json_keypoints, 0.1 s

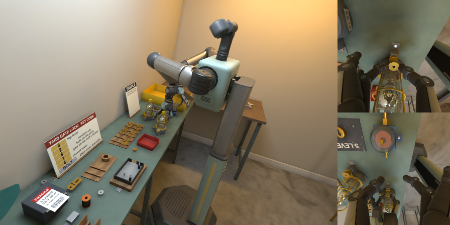R 366 -237 144, -5 17 -98, -96 -27 1, 41, tips 0 -30 145, 23 103 129, 0 29 146, -23 103 129. L 360 -49 70, -5 17 -98, -96 -26 0, 19, tips 0 19 144, 23 -79 145, 0 -17 146, -23 -79 145. Base. Camera -190 1159 824, 35 -82 -46, -87 -47 16
{"right": {"points": [372.7, -256.7, 262.6, 395.8, -228.6, 144.2, 336.6, -245.1, 144.7], "thumb": [0.0, -30.5, 144.7], "index": [23.0, 102.9, 128.7], "middle": [0.0, 28.7, 146.4], "ring": [-23.0, 102.7, 129.1]}, "left": {"points": [365.4, -69.7, 188.4, 341.2, -54.6, 70.3, 378.4, -44.4, 70.3], "thumb": [0.0, 19.0, 144.2], "index": [23.0, -78.5, 144.8], "middle": [0.0, -17.2, 145.8], "ring": [-23.0, -79.0, 144.9]}, "base": [0.0, 0.0, 0.000]}

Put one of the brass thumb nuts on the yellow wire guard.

{"right": {"points": [372.7, -256.6, 262.6, 396.0, -228.5, 144.2, 336.4, -245.1, 144.7], "thumb": [0.0, -31.5, 144.5], "index": [23.0, 102.4, 129.0], "middle": [0.0, 28.9, 146.4], "ring": [-23.0, 102.6, 129.2]}, "left": {"points": [365.7, -69.8, 182.7, 348.8, -52.9, 64.5, 371.7, -46.6, 64.6], "thumb": [0.0, 5.5, 138.8], "index": [23.0, -78.7, 144.8], "middle": [0.0, 3.4, 137.1], "ring": [-23.0, -78.6, 145.0]}, "base": [-0.1, 0.1, 0.000]}
